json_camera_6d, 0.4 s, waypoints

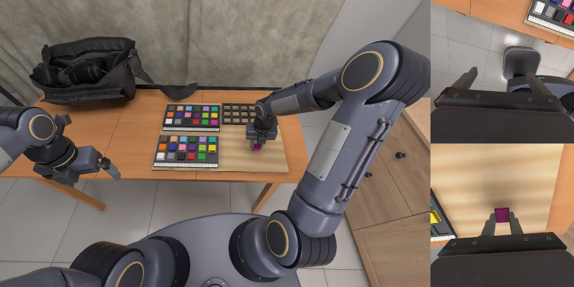R 175 8 776, 2 56 83, 100 3 -4, 29. L -327 96 494, 0 56 83, 99 -14 10, 110. Base. Camera 717, 0 -55 -83
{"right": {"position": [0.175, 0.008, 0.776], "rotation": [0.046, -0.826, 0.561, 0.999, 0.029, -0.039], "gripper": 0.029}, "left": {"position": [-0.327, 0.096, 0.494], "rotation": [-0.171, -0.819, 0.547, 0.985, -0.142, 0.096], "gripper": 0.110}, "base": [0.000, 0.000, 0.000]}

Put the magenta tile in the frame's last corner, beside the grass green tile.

{"right": {"position": [0.040, 0.028, 0.760], "rotation": [0.023, -0.796, 0.604, 0.998, -0.016, -0.059], "gripper": 0.000}, "left": {"position": [-0.328, 0.096, 0.494], "rotation": [-0.171, -0.819, 0.547, 0.985, -0.142, 0.095], "gripper": 0.110}, "base": [0.000, 0.000, 0.000]}
